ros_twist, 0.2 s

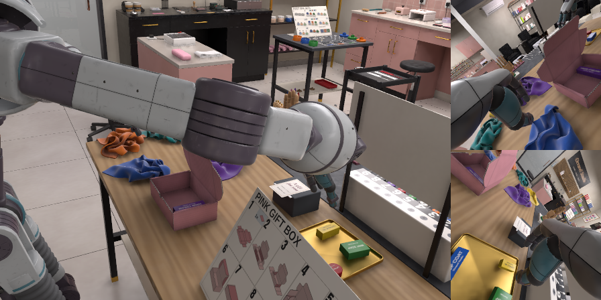R 755 -330 172, 32 -4 -95, 13 99 0, 67, tips 21 15 153, 30 102 155, 5 102 155. L 427 279 182, 19 -6 -98, -93 30 -20, 31, tips 21 -32 153, 30 -83 154, 6 -83 154. Base. Camera 36 -1096 794, 42 80 -44, 89 -45 3

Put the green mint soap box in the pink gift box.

right_twist: {linear: {x: 0.116, y: -0.160, z: -0.132}, angular: {x: 0.02, y: -0.02, z: -0.03}}
right_gripper: {position: 0.067}
right_thumb: {thumb_x: 0.000, thumb_y: 0.000, thumb_z: 0.000}
right_index: {index_x: 0.000, index_y: 0.000, index_z: 0.000}
right_middle: {middle_x: 0.000, middle_y: 0.000, middle_z: 0.000}
left_twist: {linear: {x: 0.000, y: 0.000, z: 0.000}, angular: {x: 0.00, y: 0.00, z: 0.00}}
left_gripper: {position: 0.031}
left_thumb: {thumb_x: 0.000, thumb_y: 0.000, thumb_z: 0.000}
left_index: {index_x: 0.000, index_y: 0.000, index_z: 0.000}
left_middle: {middle_x: 0.000, middle_y: 0.000, middle_z: 0.000}
cmd_vel: {linear: {x: 0.000, y: 0.000}, angular: {z: 0.00}}
